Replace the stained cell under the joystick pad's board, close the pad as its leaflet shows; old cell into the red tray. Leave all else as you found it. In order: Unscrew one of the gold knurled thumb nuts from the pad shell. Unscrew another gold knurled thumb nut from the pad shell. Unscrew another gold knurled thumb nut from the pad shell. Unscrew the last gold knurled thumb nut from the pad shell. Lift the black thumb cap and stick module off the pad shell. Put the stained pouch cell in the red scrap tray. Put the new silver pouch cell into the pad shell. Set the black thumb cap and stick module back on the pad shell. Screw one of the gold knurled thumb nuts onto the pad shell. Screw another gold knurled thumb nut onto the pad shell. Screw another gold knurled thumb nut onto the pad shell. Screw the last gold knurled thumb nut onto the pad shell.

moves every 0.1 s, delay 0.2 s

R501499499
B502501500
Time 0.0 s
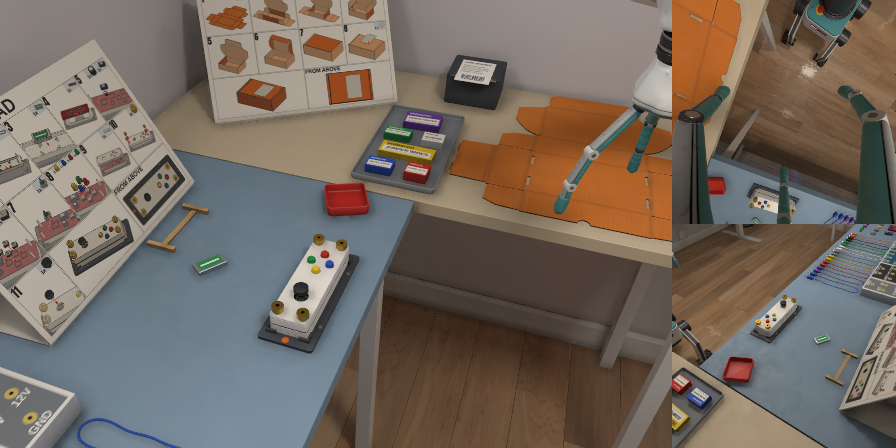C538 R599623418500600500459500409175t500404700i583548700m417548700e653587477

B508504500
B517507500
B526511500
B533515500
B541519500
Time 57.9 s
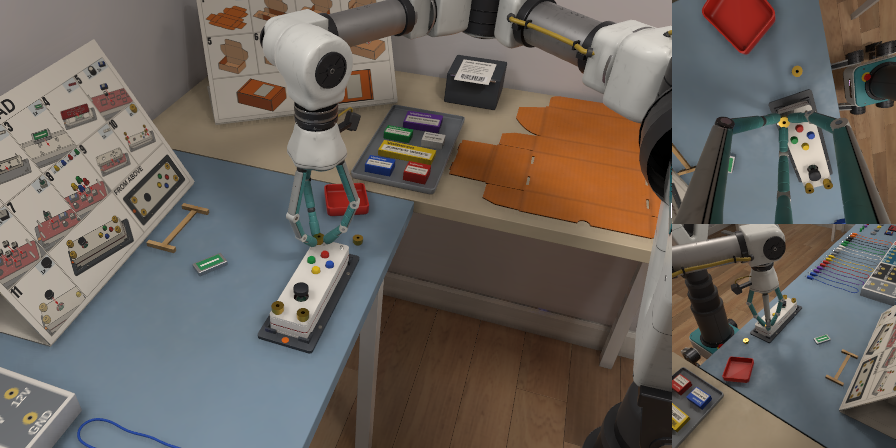C538 R493654438500600500555500416012t500488699i511507699m489506699e561581495

R501499499500414500500
R501499499500414500500
R501499499500414501500e501500500
R501499499500414501500
R501499499500415501500
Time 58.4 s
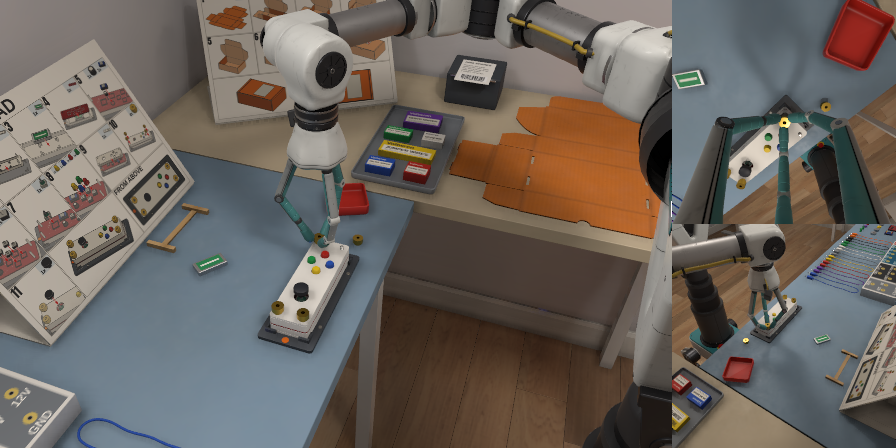C538 R493654438500600500599500513012t500488699i511507699m489506699e561581495

R500499499500415501500
R500499499500415500500
R500499499500414500500e500500500
R500499499500414500500t500510496i487489494m514496495
R500499499500414500500
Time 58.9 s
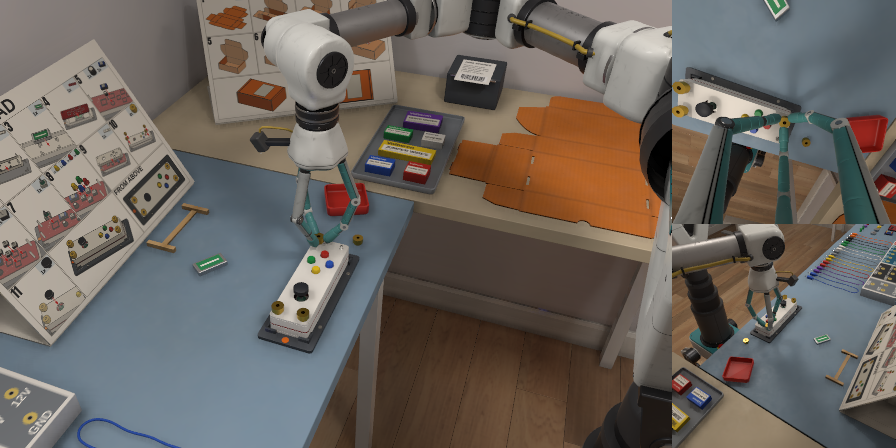C538 R493654438500600500531500595012t500488699i511507699m489506699e561582495

R500499499500414501500
R500499499500414501500e502500501
R500499499500414500500
R500499498500415500500
R500499498500419500500t500508498i490492496m511497497
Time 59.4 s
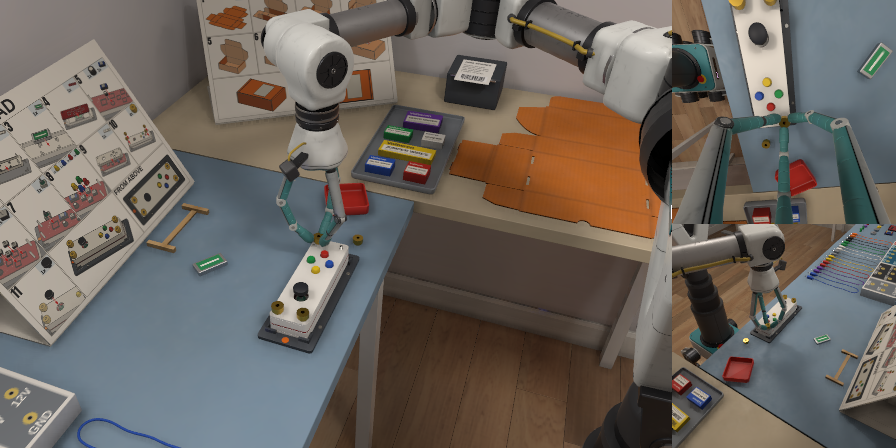C538 R493654438500600500428500569012t500488699i511507699m489506699e561581495

R500498498500439500500t500503499i497497499m504499499
R500498498500466500500t500499500i501500500m499500500
R500497498500507500500t500499500i501501500m499501500
R500497498500542500500t500498500i502501500m499501500e502497501
R501496498500567500500t500498500i502501500m499502500
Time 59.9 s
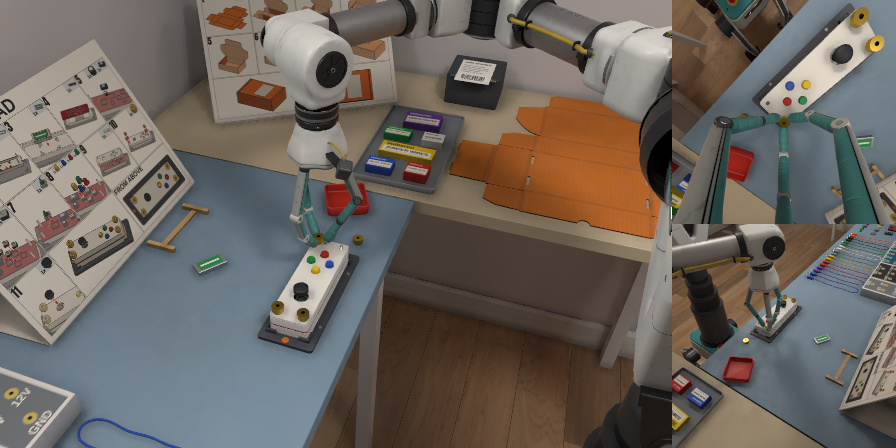C538 R493654438500600500400500506015t500486699i512507699m487506699e561582495

R501496499500579500500t500497500i503501500m498502500
R501497499500584500500t500498500i502501500
R501498499500585500500
R500499499500585500500i501501500e502499501
R500499499500585500500t500499500m499500500
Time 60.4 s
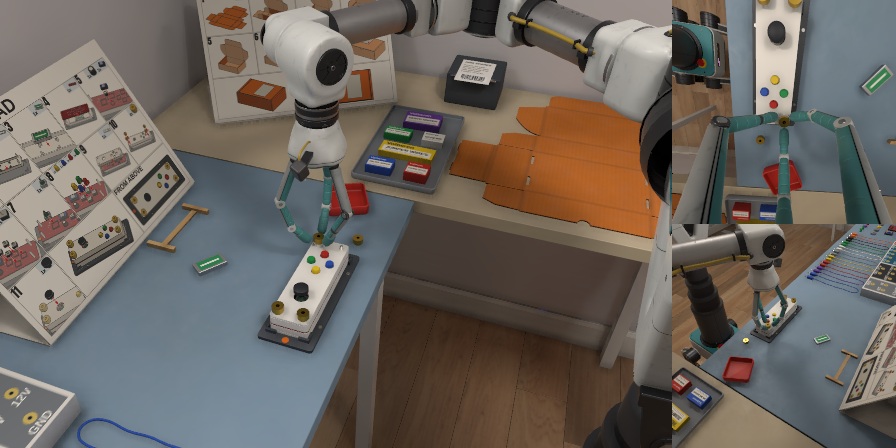C538 R493653438500600500448500585022t500483699i515509699m485509699e561581495

R500499499500585500500
R501499499500586500500t500499500i501500500
R501499499500586500500t500499500m499501500
R501498499500586500500e502499501
R501498499500585499500
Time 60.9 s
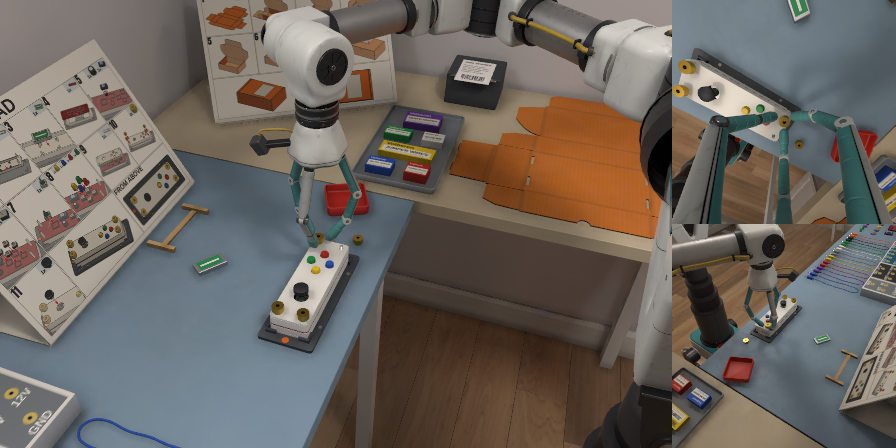C538 R493653438500600500554501584024t500482699i516509699m484509699e561581495

R500498498500585499500
R500499499500585499500
R500499498500586500500e500499500
R501499499501586500500
R501498499501585500500
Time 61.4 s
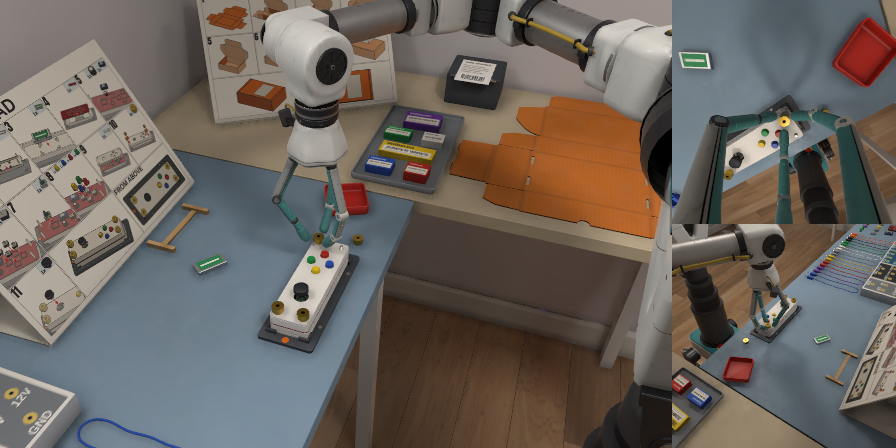C538 R493653438500600499599500488025t500481699i516509699m484510699e561581495

R501498499500585500500
R500498499500585500500e502499501
R500499498500586500500
R500500499500586500500
R500500498500586500500
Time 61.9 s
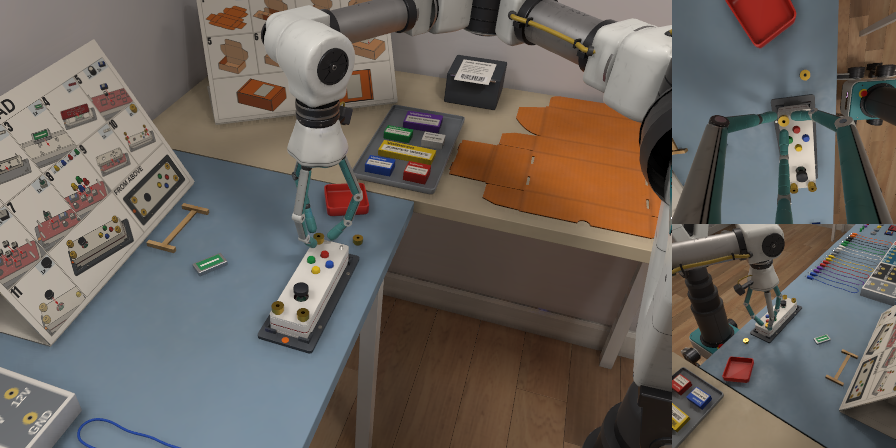C538 R493653438500600500522500402025t500481699i516509699m484510699e561580495

R501501499500581500500t500502500i498499500m502499500e501500501
R501501499500561500500t500504500i496498500m504497500
R501501499500537500500
R500501499500518500500t500504500i496498500m504498500
R501501499500503500500t500501500i499499500m501499500
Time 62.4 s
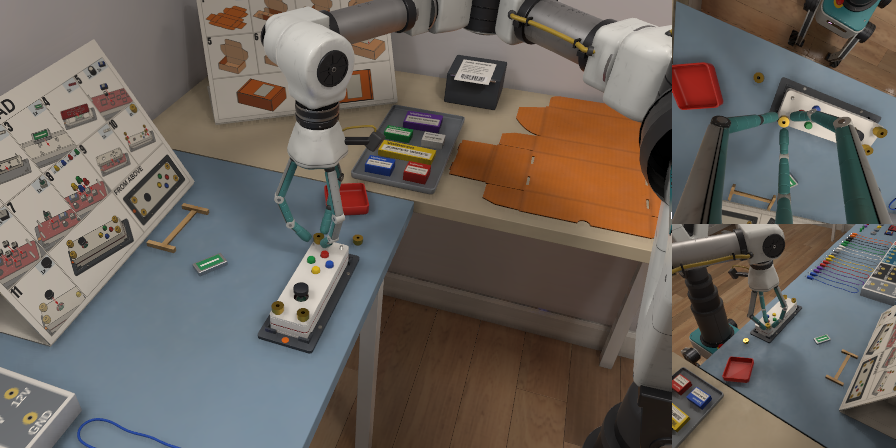C538 R493654438500600500443500418018t500485699i513508699m487507699e561580495

R501500498500478500500t500504499i494496498m507496498
R501500498500452500500t500508497i489493495m511493495
R501499499500431500500t500507497i491495496m510495496
R500499499500421500500t500506498i493495497e502501501
R500499499500417500500t500507498i493494497
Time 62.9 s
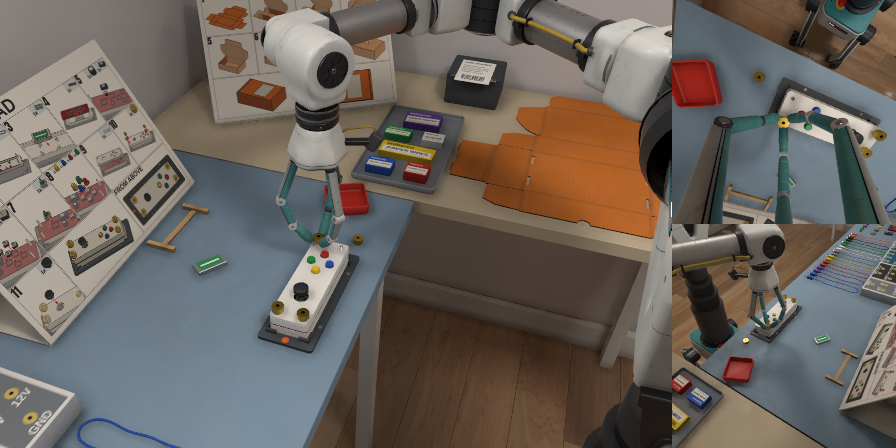C538 R493654438500600500471500404013t500487699i510507699m489506699e561580495

R500499499500415500500t500508498i492492497m511495496
R500499499500414500500t500509497i490491496m512494495
R500499499500414500500
R501499498501414501500e502500501
R501499498500414501500i489491495
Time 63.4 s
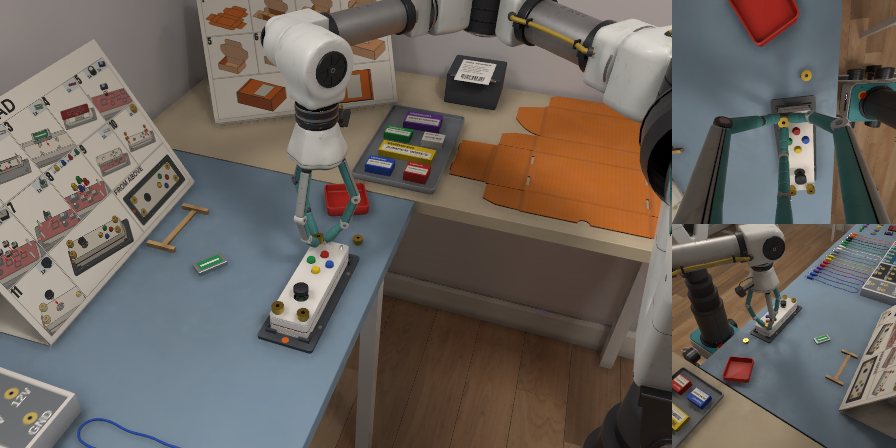C538 R493654438500600500572499431012t500487698i511507699m489506698e561581495

R501499498500414501500
R500499499500415500500
R500499499500415500500
R500499498500415500500e501500501
R500499498500414500500
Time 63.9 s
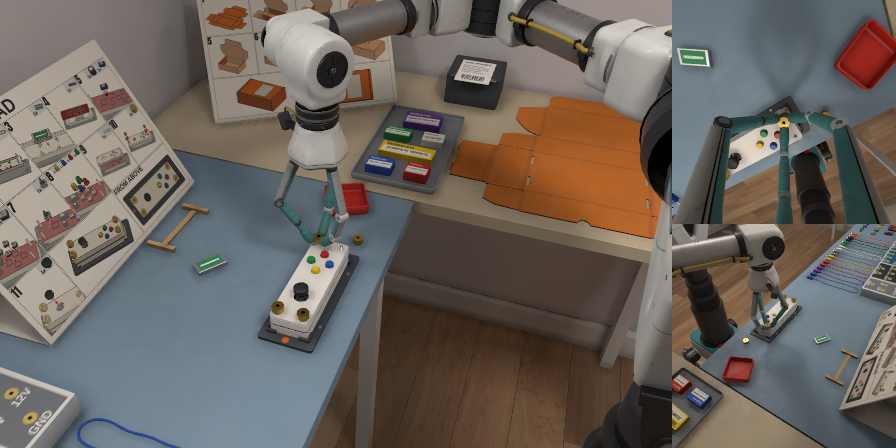C538 R493654438500600500594500535012t500487698i511506699m490507698e561581495

R500499498500414501500
R500499498500414501500
R501499498500414500500m510492496
R501499498500414500500e502500501
R501499498500414500500
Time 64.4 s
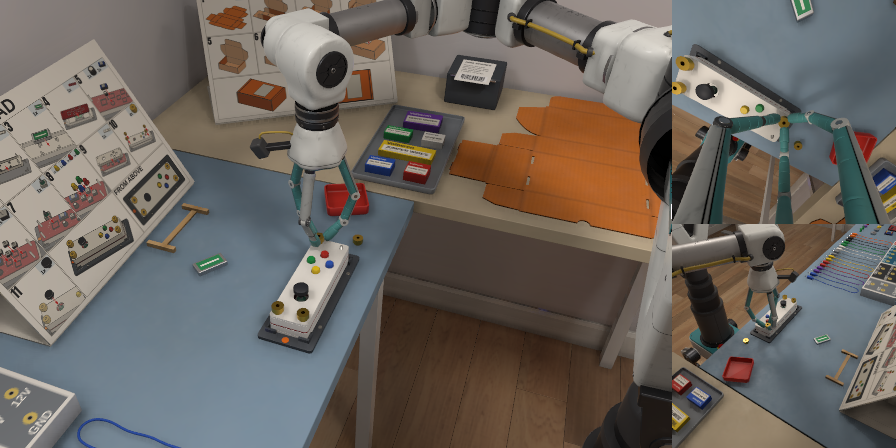C538 R493654438500600500509500600012t500487698i511507699m489507698e561581495

R500499498500414500500
R501499498500415500500
R500499498500415500500
R501498499500416500500i491490496m512494496e502500501
R501496499500420500500
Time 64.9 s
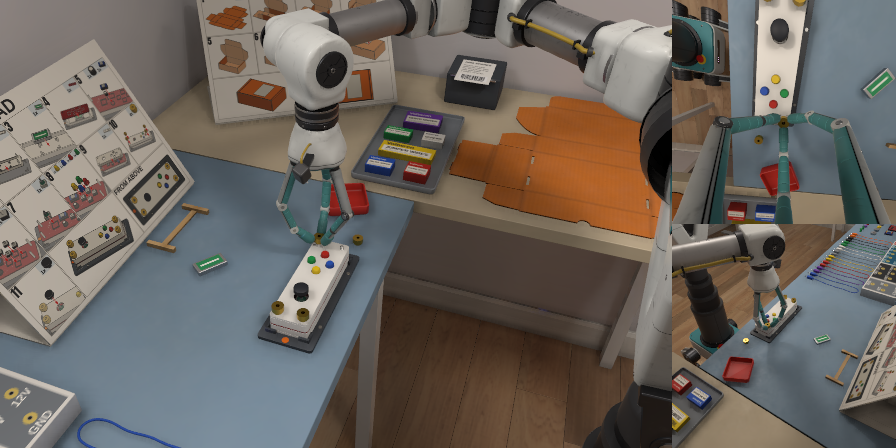C538 R493654438500600500414500552012t500487698i510507698m489506699e561581495

R501493499500428500500
R500493499500449500500
R500495498500470500500i488492495m510491496
R500497499
hold
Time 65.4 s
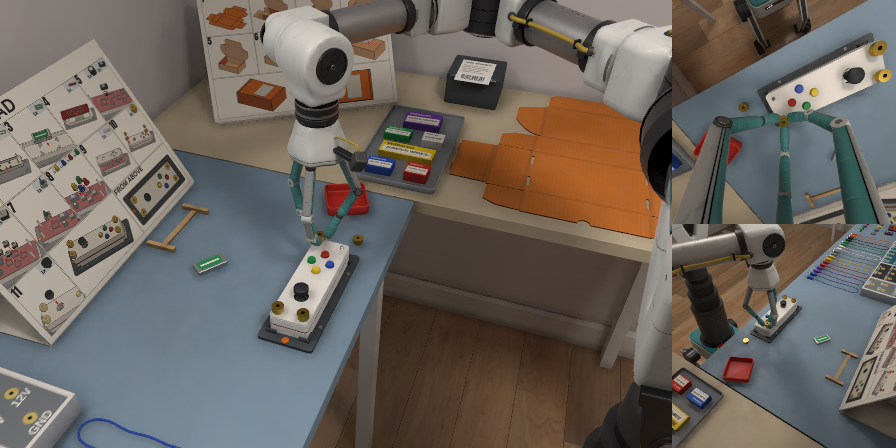C538 R493653438500600500405500470012t500487698i512505699m491507699e561581495

hold
hold
R502496502500517500500
R503494507500536500500
R505494514500555500500i488493495m509491496e513496507
R506495520501567500500
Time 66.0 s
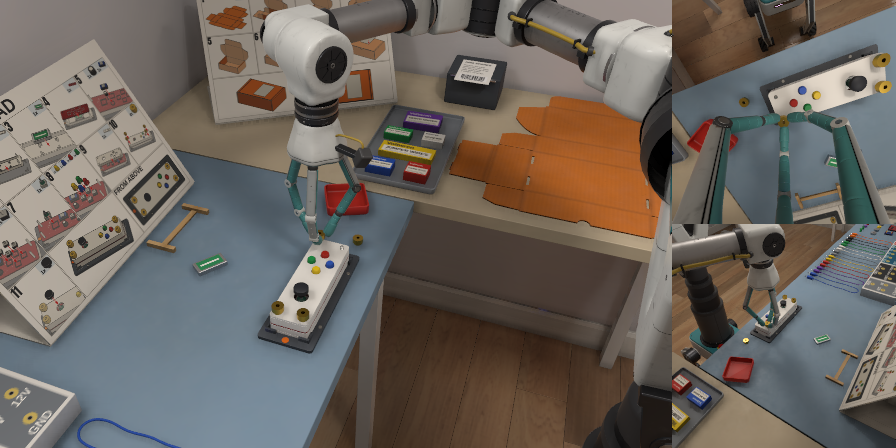C538 R493652438500600500404500472012t500487698i511505699m490506699e562581495

R507497524501573500500
R508498525500576500500
R508501525500577500500
R508503523500578500500e520502509
R506507519500578500500e515502506
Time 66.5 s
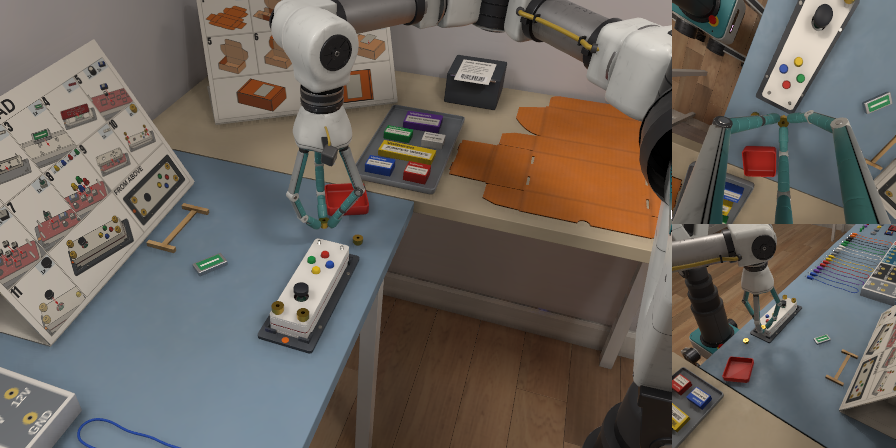C538 R495651446500600500417500557012t500487698i510506698m489505699e568580499

R505511514500578500500i490492496e513503505
R503517509500578500500
R502522505500577500500
R501523502501574500500
R501523500500567500500
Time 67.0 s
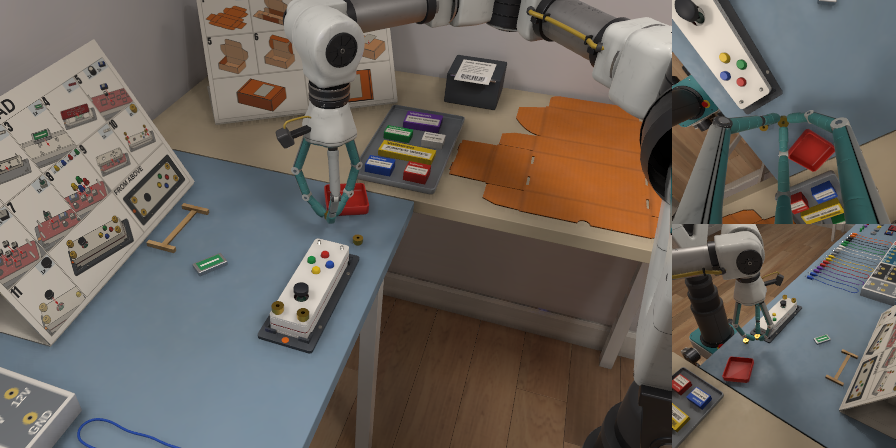C538 R497655453500600499505501600012t500487698i511506698m489505699e573581500

R501519499501549500500
R501514499500529500500t500507498i493494497m508494497
R501508499t500502499i497498499m503498499
Rt500499500i501500500m499500500
Rt500499500i501501500m499501500
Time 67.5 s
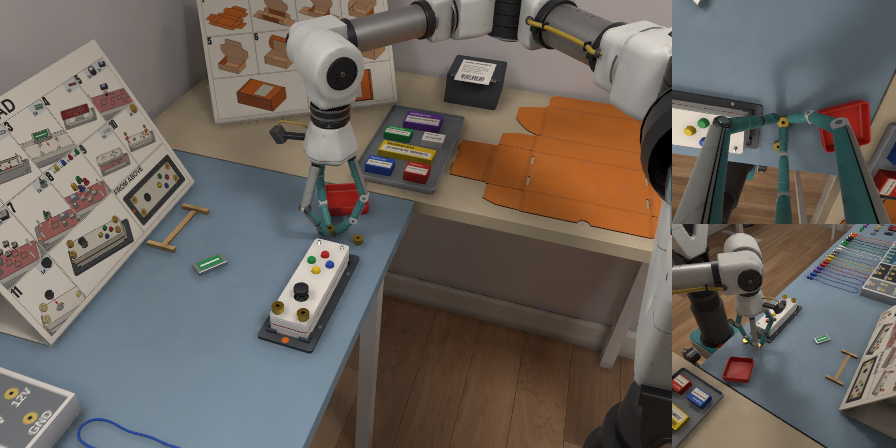C538 R498663454500600500569500572012t500486699i511506698m489506699e573585500

Rt500499500i502501500m498501500
R500499498500499500500t500498500i502501500m498501500
Rt500496500i503502500m497501500
Rt500497500i503502500m496502500
Ri503502500m497502500
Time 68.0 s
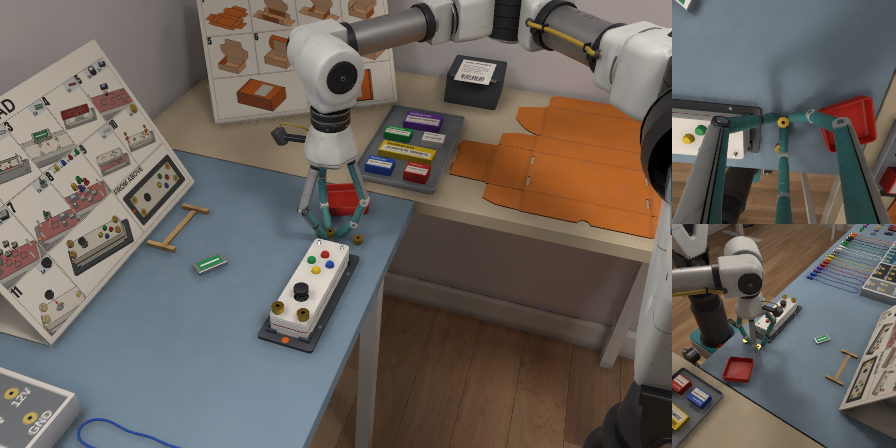C538 R498664454500600499570500571018t500483699i513507699m487507699e573585500

R501497499500501500500t500499500m498502500
R501488499501507500500t500499501i502501501
R501477499501516500500e501489501
R500466497500530500500m499501500e501484501
R500460495500542500500
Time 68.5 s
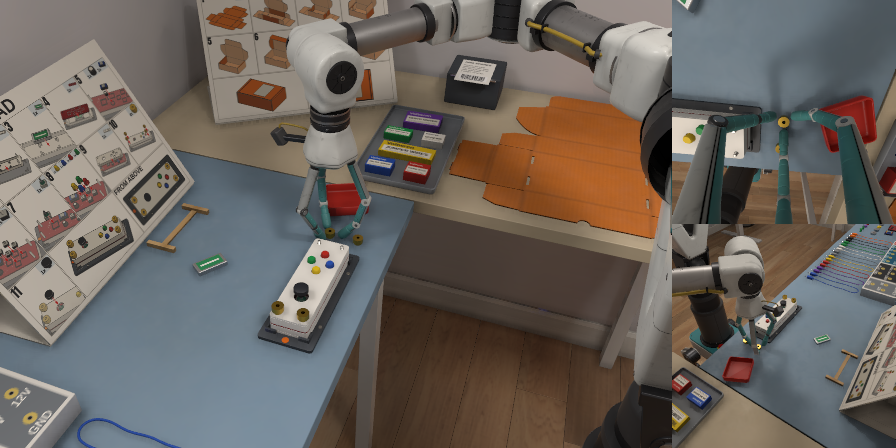C538 R498662454500600500574500567027t500480699i518510700m483510699e573584500

R498462486500552500500
R497468475500558500500
R495479462500562500500m501500500
R493489451500565500500i499500500
R491495442500569499500e461496480
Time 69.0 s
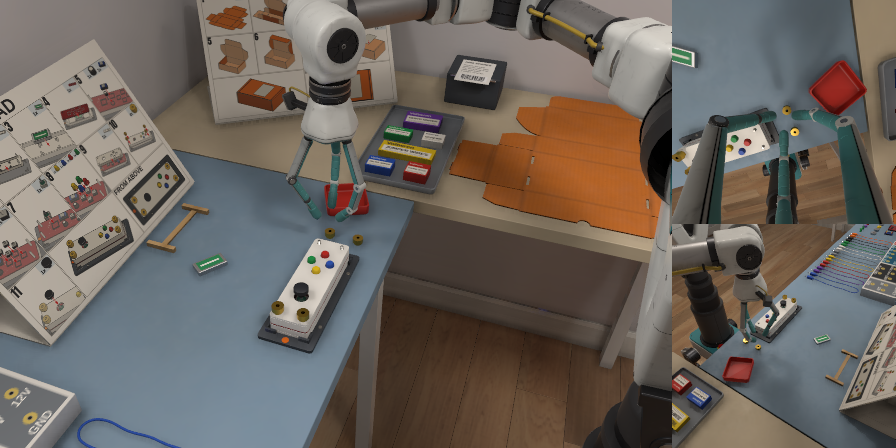C538 R497650450499600500598501518028t500480700i518510700m482510699e569579499

R490497435500573499500e456494475
R490498431500577499500
R490499429500579500500t500501500i499499500
R491499430500578500500m500499500
R491499432500576500500
